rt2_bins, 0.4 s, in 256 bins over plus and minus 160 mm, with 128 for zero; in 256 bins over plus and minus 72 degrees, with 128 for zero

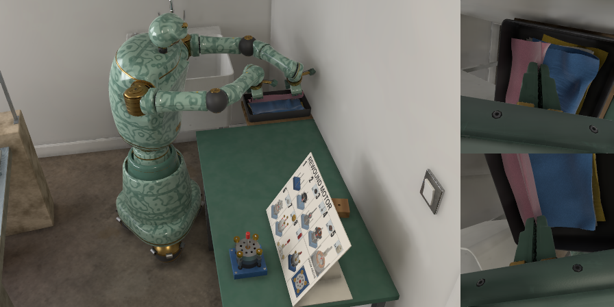R 498 192 89, -1 52 -85, 35 -80 -49, 2. L 662 267 88, 0 51 -86, 35 -81 -48, 2. Base. Camera 946 -1700 1335, -23 74 -63, 96 28 -2

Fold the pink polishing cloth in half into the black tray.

0 135 112 115 130 128 128 249 135 112 114 130 128 128 248 128 128 128
